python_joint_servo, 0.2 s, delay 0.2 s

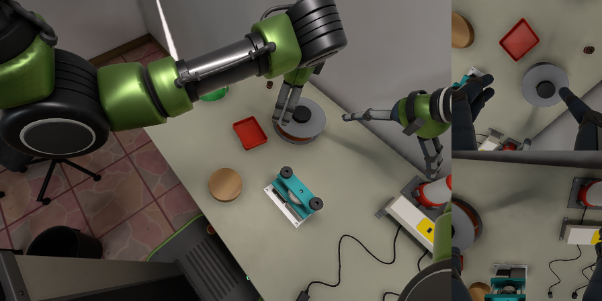R joints -9 15 75 39 -88 93, 544 -78 131, 0 -2 -100, 10 -99 2, 126, tips 0 -102 127, 12 102 129, -12 101 129. L joints -20 -9 107 -31 -72 -128, 448 145 160, 0 0 -100, 87 49 0, 100, tips 0 59 145, 12 -58 147, -12 -58 147. Torso joints 825. Base. Camera 109 -34 588, 29 35 -89, 77 -64 -1
right.servo_j([-0.163, 0.259, 1.314, 0.675, -1.534, 1.619])
right.gripper.move(0.126)
right.move_thumb(0.000, -0.102, 0.127)
right.move_index(0.012, 0.102, 0.129)
right.move_middle(-0.012, 0.101, 0.129)
left.servo_j([-0.349, -0.154, 1.873, -0.537, -1.263, -2.237])
left.gripper.move(0.100)
left.move_thumb(0.000, 0.059, 0.145)
left.move_index(0.012, -0.058, 0.147)
left.move_middle(-0.012, -0.058, 0.147)
torso.move(0.825)
base.move(0.000, 0.000, 0.000)

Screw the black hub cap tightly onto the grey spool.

finish()
